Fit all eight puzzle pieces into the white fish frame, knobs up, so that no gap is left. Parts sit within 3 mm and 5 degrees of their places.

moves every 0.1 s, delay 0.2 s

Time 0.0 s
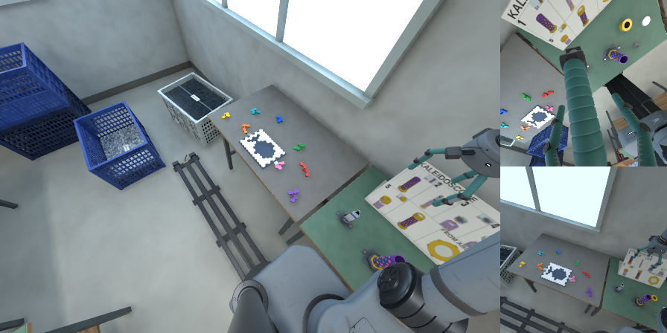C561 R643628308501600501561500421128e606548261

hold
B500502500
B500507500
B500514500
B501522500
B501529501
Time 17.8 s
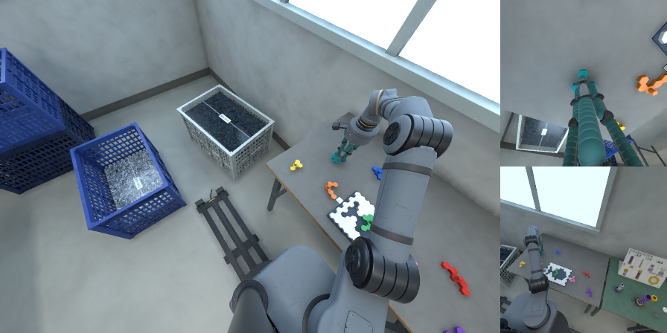C561 R604670363501600500537500407022e588576309

R500500501500500500478
hold
R500500500
hold
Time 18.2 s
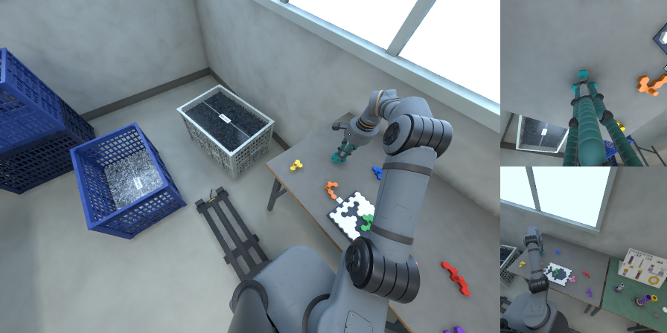C561 R604671363501600500537500407017e588576309

hold
hold
hold
hold
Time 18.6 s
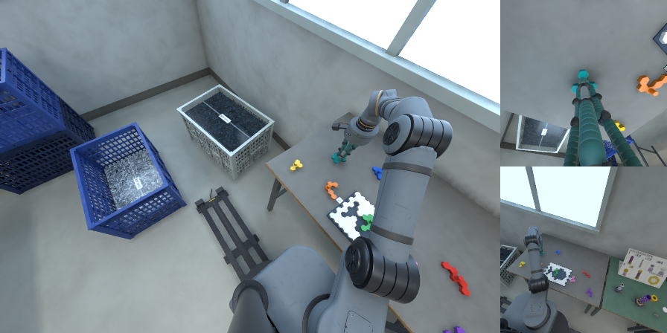C561 R604671363501600500537500407012e588576309

R500489500
R500480499500499500500
R501476493500495500500
R502478485500489500500
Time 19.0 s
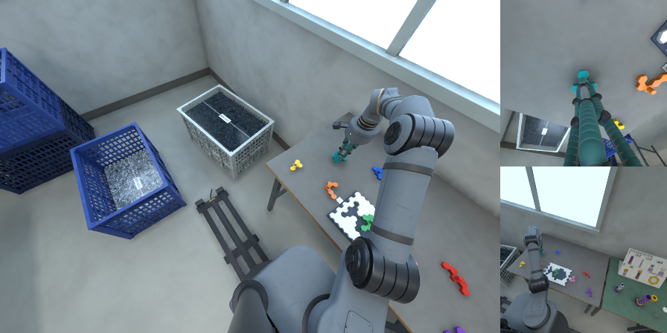C561 R604666363501600501537500407012e588574308

R505482472500479500500
R507487460499470501500
R509492451499463501500
R510495446499459501500
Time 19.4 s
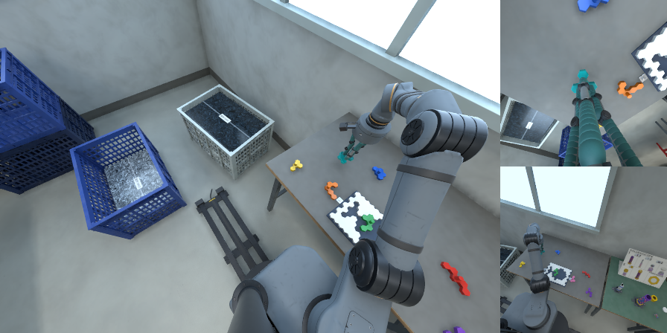C561 R606659354501600502557500418012e589567302

R510497443499458500500
R510498443498458500500
R510499444498458501500
R510499445498457501500
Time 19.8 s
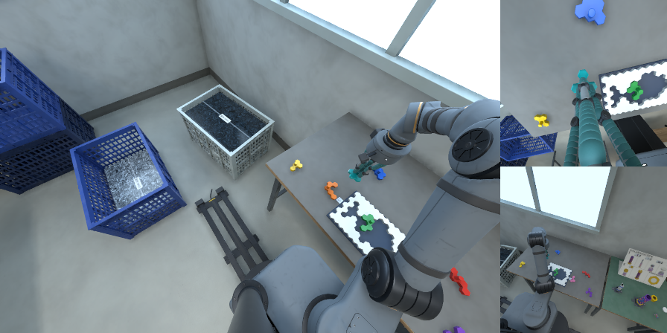C561 R611657328502600502596499473012e593552280

R511499444499457501500
R510499444499458500500
R510499445499458500500
R510499445498458500500
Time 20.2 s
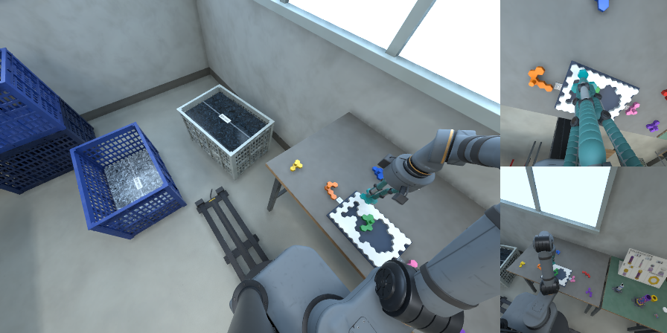C561 R615657307501600502596499528012e596547266

R510499447498459500500
R510501450499461501500
R508503458499467501500
R506505467499474500500
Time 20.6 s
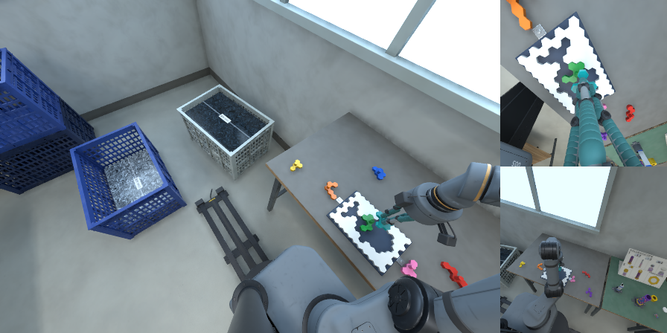C561 R620656282501600501557498582012e598542243

R504508477499481500500
R503510485499488500500
R502508492
R501506498500498500500
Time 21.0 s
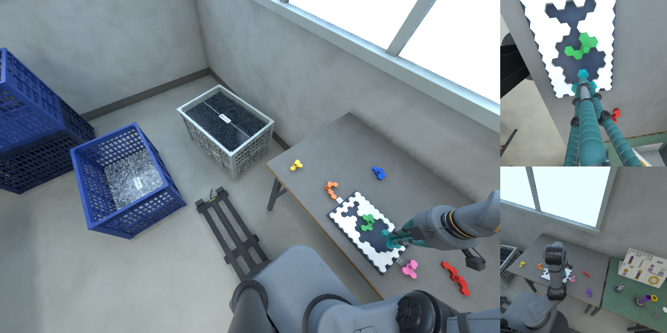C561 R622659271500600501531499595012e599542237

hold
R499502500
hold
hold
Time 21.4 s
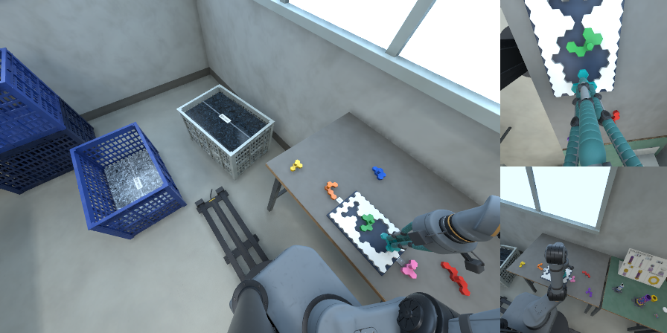C561 R623661270500600501528499596012e601543238

hold
R501503500
R501506500
R500510499500501500500e506504503
R500512500e507505504
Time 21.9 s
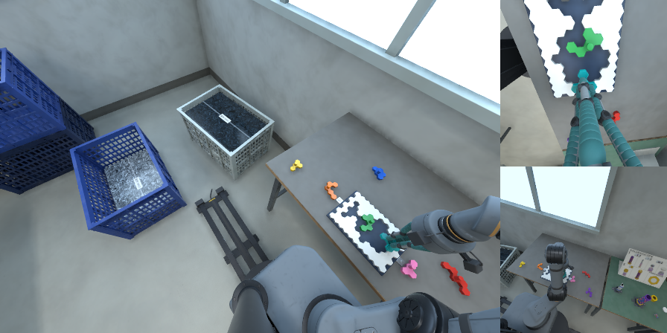C561 R623662270500600501528499596012e601543239

R500511500e507505505
R500510500e506504504
R500508500e505504503
R500506500e503503502
